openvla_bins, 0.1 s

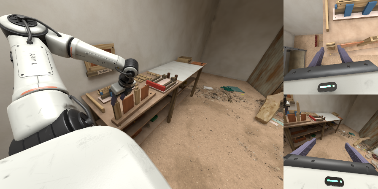R 438 215 -103, 18 -18 97, 98 -8 -20, 128. L -146 39 572, -40 56 73, 62 -43 66, 58. Base. Head 57 33. Camera 543, 0 -84 -55

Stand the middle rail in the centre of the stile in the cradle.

128 128 128 128 128 128 255 124 133 135 128 128 128 116 128 128 128 128 128
